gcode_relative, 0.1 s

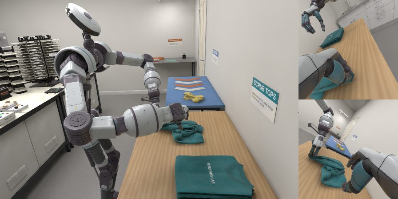R 650 -247 212, 12 40 -91, 28 86 42, 60, tips 21 18 153, 30 98 155, 6 99 154. L 468 31 50, 0 -1 -100, -37 93 0, 0, tips 20 -53 152, 31 -64 155, 7 -58 153. Base. Camera 609 -1318 763, -13 93 -35, 99 11 -7

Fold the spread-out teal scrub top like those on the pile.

T2 G91 G1 X-0.3 Y-0.1 Z-3.1
T2 M100 (thumb) -0.8 6.2 3.4
T2 M100 (index) 0.2 -5.4 2.6
T2 M100 (middle) 0.0 -4.3 1.1
